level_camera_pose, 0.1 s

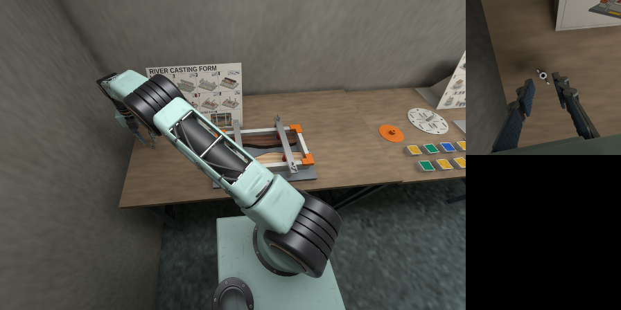R -388 645 489, 0 100 -1, 96 0 27, 37. Base. Head -5 58. Camera 1552, 0 85 53, 100 0 0
R403661372500600499596500527037 B500500500 E500500

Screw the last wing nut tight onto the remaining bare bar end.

R403669372
